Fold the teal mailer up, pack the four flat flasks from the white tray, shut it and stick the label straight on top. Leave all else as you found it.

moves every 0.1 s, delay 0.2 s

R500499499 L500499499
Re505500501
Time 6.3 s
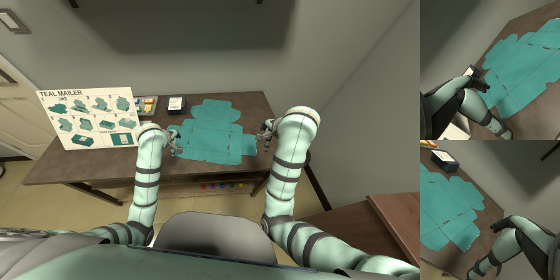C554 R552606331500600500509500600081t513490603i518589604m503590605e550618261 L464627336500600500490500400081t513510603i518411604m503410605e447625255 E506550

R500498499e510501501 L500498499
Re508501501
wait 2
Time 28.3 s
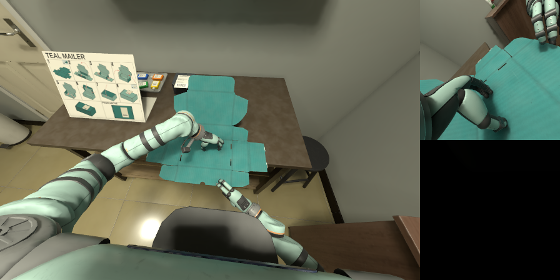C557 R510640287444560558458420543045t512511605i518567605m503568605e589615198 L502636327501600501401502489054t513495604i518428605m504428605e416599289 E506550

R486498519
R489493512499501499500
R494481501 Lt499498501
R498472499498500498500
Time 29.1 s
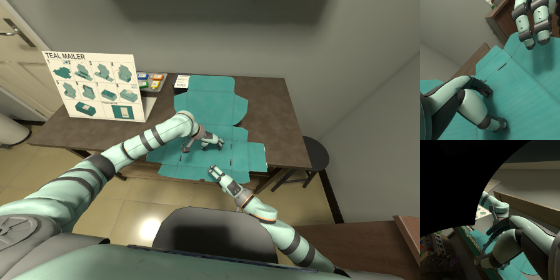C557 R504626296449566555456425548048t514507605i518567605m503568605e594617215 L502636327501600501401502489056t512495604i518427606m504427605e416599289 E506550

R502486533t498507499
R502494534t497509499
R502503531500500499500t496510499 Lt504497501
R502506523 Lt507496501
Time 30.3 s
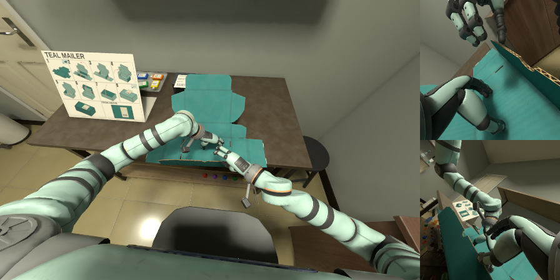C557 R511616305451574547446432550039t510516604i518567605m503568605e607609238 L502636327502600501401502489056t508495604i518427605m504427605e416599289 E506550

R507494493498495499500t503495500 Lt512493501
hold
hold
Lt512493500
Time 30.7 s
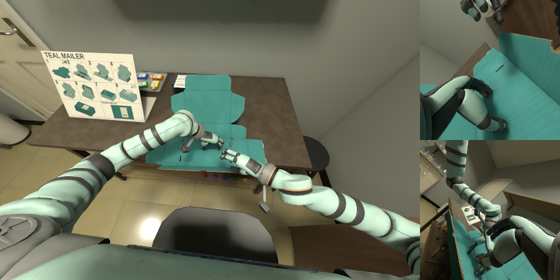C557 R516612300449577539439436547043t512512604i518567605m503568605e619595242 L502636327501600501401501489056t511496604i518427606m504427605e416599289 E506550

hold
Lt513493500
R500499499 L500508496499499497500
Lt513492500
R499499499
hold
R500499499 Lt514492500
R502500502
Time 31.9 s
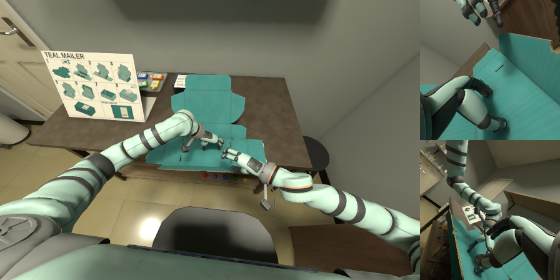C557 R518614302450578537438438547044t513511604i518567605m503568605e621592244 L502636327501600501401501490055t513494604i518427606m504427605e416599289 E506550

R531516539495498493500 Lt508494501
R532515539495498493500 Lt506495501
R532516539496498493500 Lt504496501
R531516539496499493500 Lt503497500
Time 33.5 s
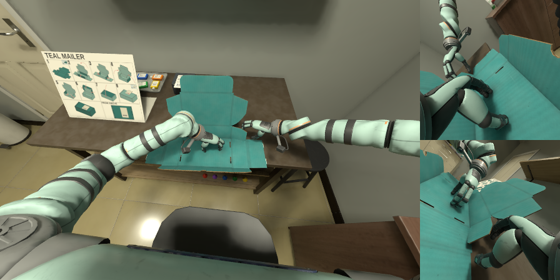C557 R542629342468593521422462550044t513511604i517567605m503568605e616555280 L502636326502600500401502489054t517493604i518427606m504427605e416599289 E506550

R462503499 Lt492500500
R469506504 Lt492501500
R481504503 Lt493501500
R496501501
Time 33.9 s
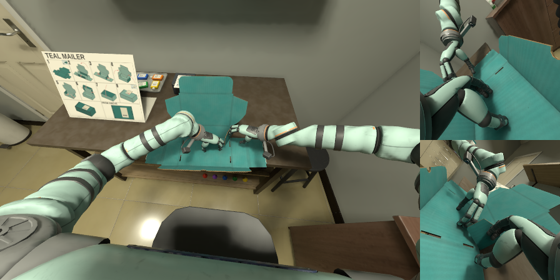C557 R527628336468593520422462550043t513511604i518567605m503565605e613561282 L502636327502600500401502488054t514494605i518427606m504427605e416599289 E506550

R517496497 Lt493500499
R534492495m500501500
R542493500
R542497503 Lt493500500
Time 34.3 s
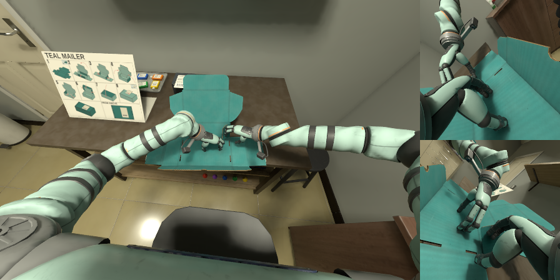C557 R528628336468593520422462550044t513511604i518567605m503568605e615559280 L502636326502600500401502488055t514494605i518427606m504427605e416599289 E506550

R534501490 Lt493500500
R525504476m500499500
R513503481
hold
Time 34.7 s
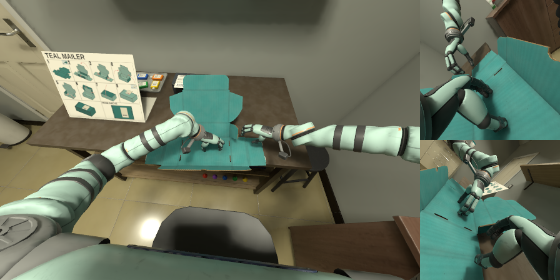C557 R543627334468593521422462550044t513511604i518567605m503568605e620554275 L502636326502600500401502488055t513495604i518427606m504427605e416599289 E506550

Lt493500500
hold
R499499500
hold
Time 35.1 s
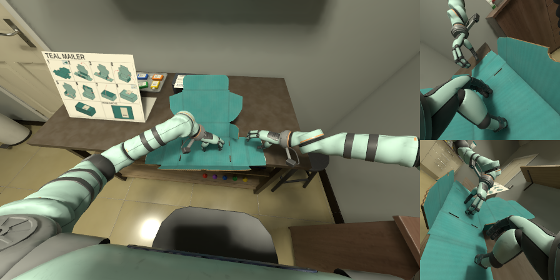C557 R547628330468593520422462550044t513511604i518567605m503567605e623555271 L502636326502600500401502488055t513495605i518427606m504427605e416599289 E506550

R500501488
R503503467
R505505453
R505505449 Lt492500499
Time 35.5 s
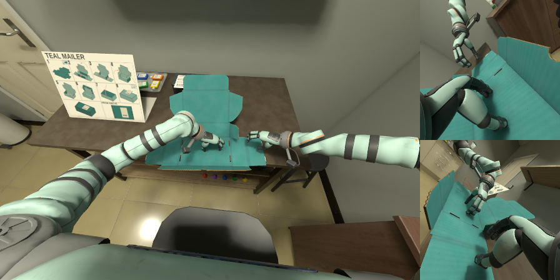C557 R547629325468593520422462550044t513511604i518567605m503567605e627556265 L502636326502600500401502488055t513495605i518427606m504427605e416599289 E506550

R505505449
R504506449
R500505451
R492502454
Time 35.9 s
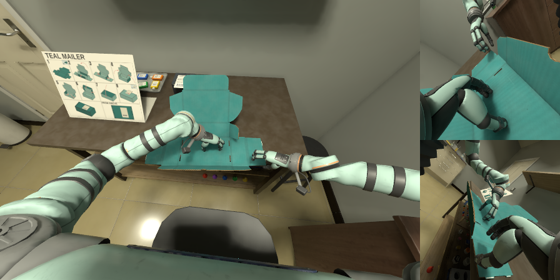C557 R550631305469593521422462550044t513511604i518567605m503567605e632560250 L502636326502600500401502488055t513495604i518427606m504427605e416599289 E506550

R482500469 Lt492499500
R472499492
R475496515 Lt493499500
R489493532
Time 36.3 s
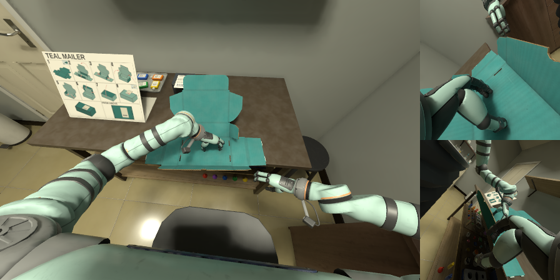C557 R545632287468593521422462550044t513511604i518567605m503567605e634569237 L502636327502600500401502488055t512494604i518427606m504427605e416600289 E506550

R493491539
R486490538m500501500
R475491531
R465494521
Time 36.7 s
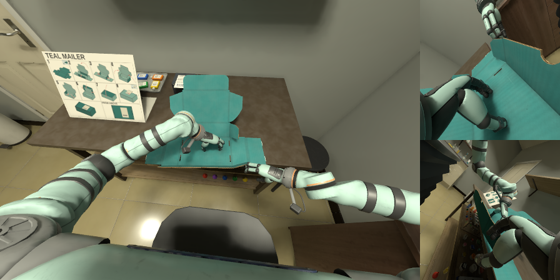C557 R539629300468593520422462550043t513511604i518567605m504566605e630569252 L502636327502600500401502488055t512495604i518427606m504427605e416600289 E506550

R463499510m500502500e481523525 Lt493499500
R467505502e481526516
R476505498e486522507
R488501498i500502500m500499500e493510502
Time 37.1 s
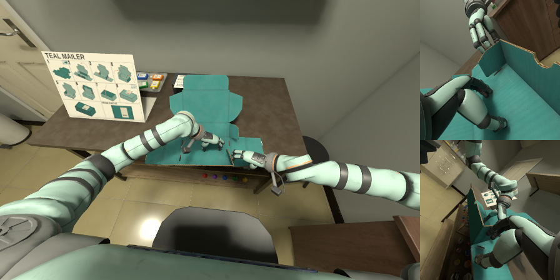C557 R527628307468593520422463550043t513511604i518566605m504568605e624574261 L502636326502600500401502488055t513495604i518427606m504427605e416599289 E506550

R506498500i500502500m500499500e505494497
R526493502i500502501
R539492499
R542495493
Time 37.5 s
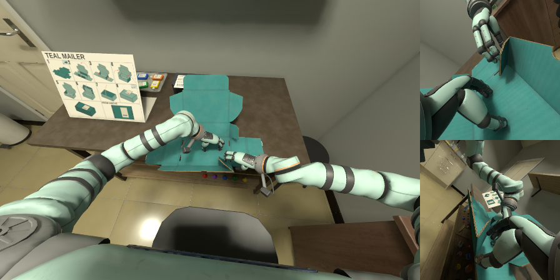C557 R523629307468593520422462550044t513511604i517568605m504568605e621579262 L502636326502600500401502488055t513494605i518427606m504427605e416599289 E506550

R542499491502500503500i500499500
R541502494505499509500 Lt493499499
R537504499508499513500
R533504503509499514500
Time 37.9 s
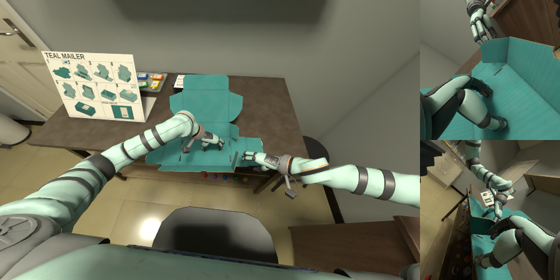C557 R541627304466592522423460549044t513511604i517568606m504567605e631566251 L502636326502600500401502488055t513495605i518427606m504427605e416599289 E506550

R530504506509498515500
R529504507510498515500
R522503505507499512500 Lt493499500
R510501502503500505500
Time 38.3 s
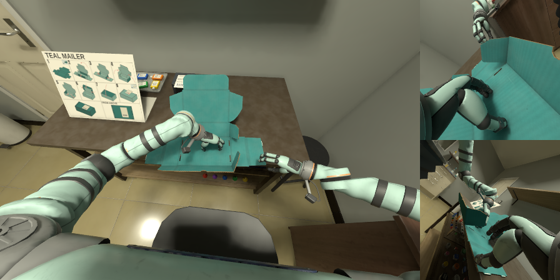C557 R558629306445577532434436539044t513511604i517568606m504567605e633568238 L502636327502600500401502488055t513495604i518427606m504427605e416599289 E506550

R501500501501501501500
hold
hold
hold
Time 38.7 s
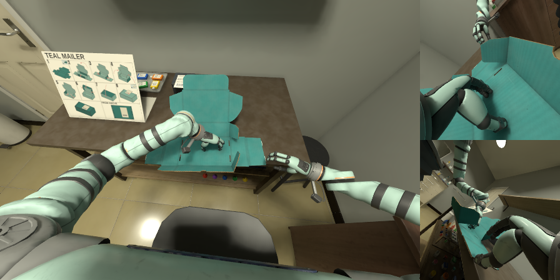C557 R562629307439570536439429536044t513511604i517568606m504567605e633570237 L502636326502600500401502488055t513495604i518427606m504427605e416599289 E506550

hold
R498499501
Lt492499500
hold
hold
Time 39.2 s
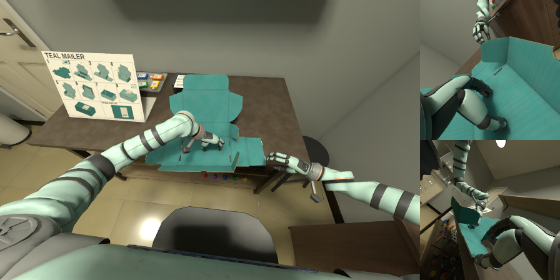C557 R562629307439570536439429536044t513511604i517568606m504567605e633570237 L502636326502600500401502488055t513495604i518427606m504427605e416599289 E506550

R498481502495500493500 L492497501501500498500
R496465503491501486500 L486487501501499498500
R495465505490501484500 L476486501500498497500t501500500
R494472509490501485500 L467493500500498498500t506501500
R493482517490501486500 L470501500t506501500
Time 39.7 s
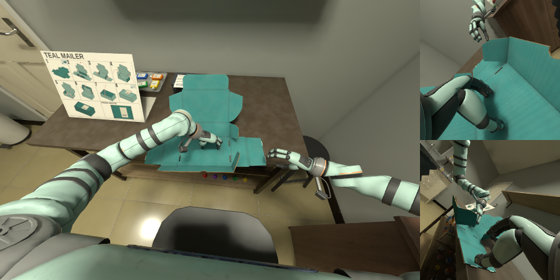C557 R561620307450581530431442542044t513511604i517568606m504567605e635554239 L498633326503600500401503487054t506494604i518427606m504427605e410597286 E506550

R492492525490502486500 L478506500500499500500t504501500
R491496530490502486500 L487510501t502500500
R491497532490501485500 L495512501
R491498532490501484500 L499508499
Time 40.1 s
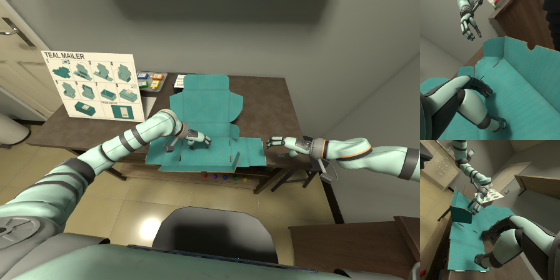C557 R559615316469594518422465551044t513511604i517568606m504567605e630538257 L487634327504600501401504485055t512495604i518427606m504427605e403596282 E506550

R491498532490502483500 L499506498
R491498534490502483500e442462550
R491498534490502484500e436468543
R491507531491502485500e438483538
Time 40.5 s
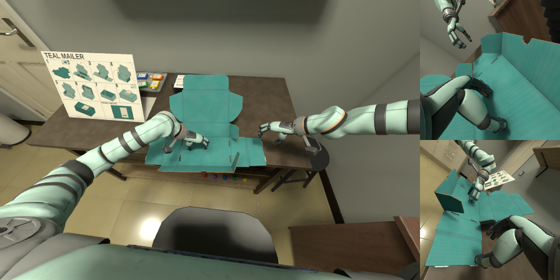C557 R556615328489599505418488556044t513511604i517568606m504567605e615523276 L486636327503600501401503485056t512495604i518427606m504427605e403597283 E506550

R491519526493501487500
R494530516495501492500 Lt501499501
R497536505
R498536499 Lt501499501
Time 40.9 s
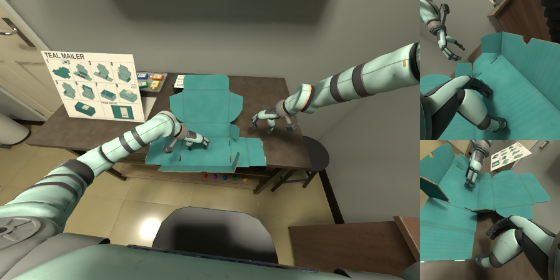C557 R554619342511599492419514558044t513511604i517568606m504567605e590516293 L486636327502600500401502485055t512495604i518427606m504427605e404596283 E506550

R499531498
R499519493
R499506486
R500502481500502499500i501500500
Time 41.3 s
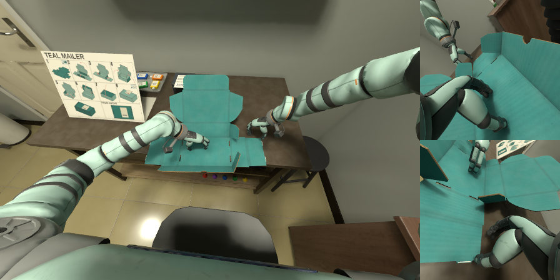C557 R553634343514598490420517558044t513511604i517568606m504567605e587529298 L486636327502600500401502485055t512495605i518427606m504427605e403596283 E506550

R501502481499504499500
R502496487499504500500 Lt501499500
R501489495i502498500
R500489500499501500500 Lt500498500
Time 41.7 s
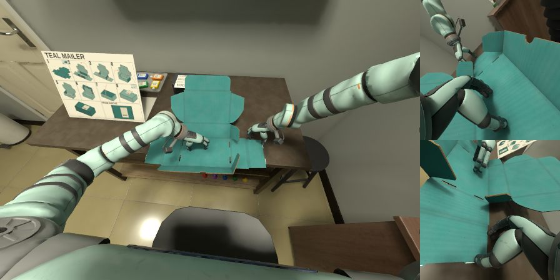C557 R553635337513599490423517561045t513511604i517569605m504567605e590526297 L486636327502600500401502485056t513495605i518427606m504427605e404596283 E506550

R500494501 Lt500497501
hold
Ri499500500 Lt500496501
hold
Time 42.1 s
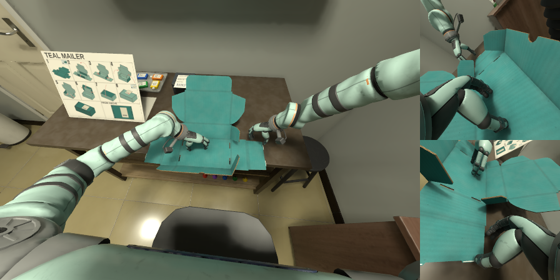C557 R554632337513599489424517563044t513511604i518567605m504567605e589524296 L486636327502600500401502485056t514496605i518427606m504427605e404596283 E506550

hold
Lt499496500
R500498499
hold
R500499499 Lt499495500
hold
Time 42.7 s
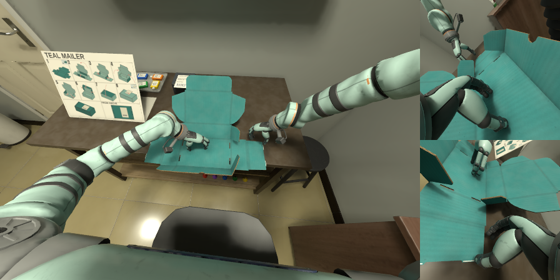C557 R554632336513599489424517562044t513511604i517567605m504567605e589524296 L486636327502600500401502485056t513495605i518427606m504427605e404596283 E506550

hold
R503497494504499506500 L500506499
R507495488509497512500 L500507499t498495500
R510494486511497514500
R510494487510497514500
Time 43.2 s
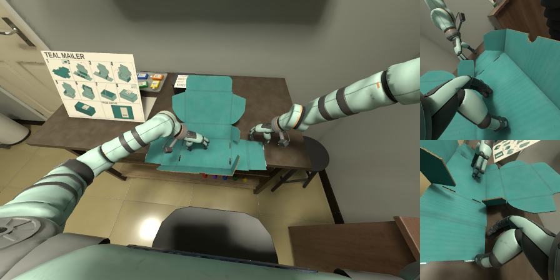C557 R555631334505600496421506562044t513511604i517567605m504567605e601527291 L486636327502600500401502484055t514495604i518427606m504427605e404596283 E506550

R508494487510497515500
R507495486511497515500 Lt498494500
R508496484511497514500
R507497482511497514500
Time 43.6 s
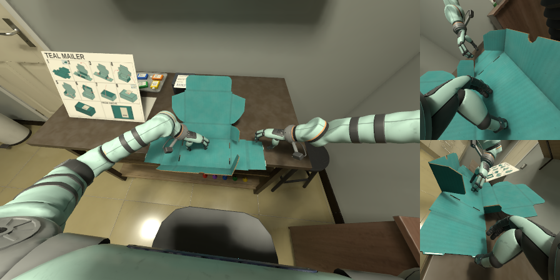C557 R558629328483598511420480557044t513511604i517567605m504567605e622543273 L486636327502600500401502484056t513496604i518427606m504427605e403596283 E506550

R506498480510498515500 Lt498493500
R505499478510498516500
R503501476510498516500 Lt498493501
R502502474510499515500e501542450
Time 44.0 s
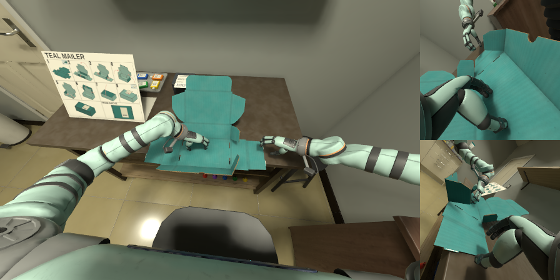C557 R560628320462589524425455549044t513511604i517567605m504567605e632562250 L486636328502600500401502484056t513496604i518427606m504427605e403596283 E506550

R500505473510499515500e496541453 Lt498492501
R498510474509499515500e491537462
R491519485506500511500e487534479
R483523497503501505500 Lt498492500
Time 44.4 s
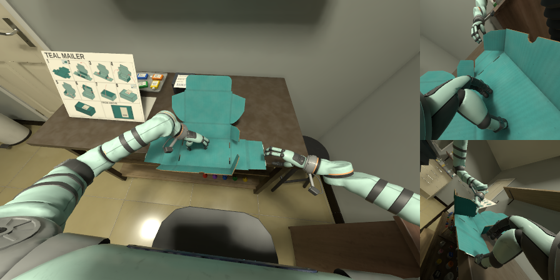C557 R560630309443574535437433539044t513511604i517567605m504567605e631578231 L486636328502600500401502484056t513496605i518427606m504427605e403596284 E506550

R477510505
R475491509 Lt498491500
R479475511
R484465513 Lt498491500
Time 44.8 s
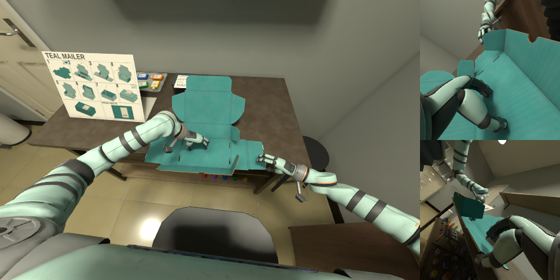C557 R552635310440571538440429537044t513511604i517567605m504567605e627587232 L486636328502600500401502484056t513495605i518427606m504427605e404596284 E506550

R482462516500499500500
R477463517
R471467516 Lt498491500
R466471514 Lt498490500
